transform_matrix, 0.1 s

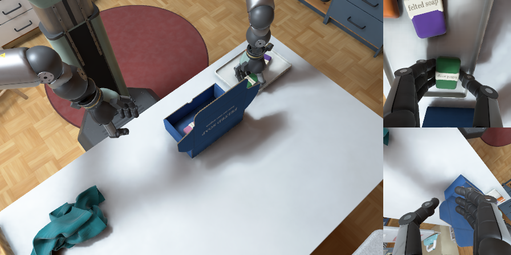R 518 -121 1050, 14 31 -94, -68 72 13, 32, tips 0 -25 145, 23 24 146, 0 24 146, -23 24 147. L 550 369 842, 1 0 -100, 100 -1 1, 41, tips 0 30 145, 23 -29 146, 0 -29 146, -23 -29 146. Base. Camera 1003 -242 1841, -39 28 -88, 64 77 -4
right matrix: -0.720 -0.679 0.141 0.518 -0.620 0.721 0.307 -0.121 -0.310 0.134 -0.941 1.050; gripper: 0.032; thumb: 0.000 -0.025 0.145; index: 0.023 0.024 0.146; middle: 0.000 0.024 0.146; ring: -0.023 0.024 0.147
left matrix: 0.013 1.000 0.008 0.550 1.000 -0.013 0.001 0.369 0.001 0.008 -1.000 0.842; gripper: 0.041; thumb: 0.000 0.030 0.145; index: 0.023 -0.029 0.146; middle: 0.000 -0.029 0.146; ring: -0.023 -0.029 0.146
base: 0.000 0.000 0.000

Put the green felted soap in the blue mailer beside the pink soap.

right matrix: -0.721 -0.679 0.140 0.518 -0.620 0.722 0.307 -0.121 -0.309 0.135 -0.941 1.050; index: 0.023 0.023 0.146; middle: 0.000 0.025 0.147
left matrix: 0.013 1.000 0.008 0.551 1.000 -0.013 0.001 0.369 0.001 0.008 -1.000 0.855; gripper: 0.026; thumb: 0.000 0.017 0.142; index: 0.023 -0.021 0.145; middle: 0.000 -0.021 0.145; ring: -0.023 -0.023 0.145
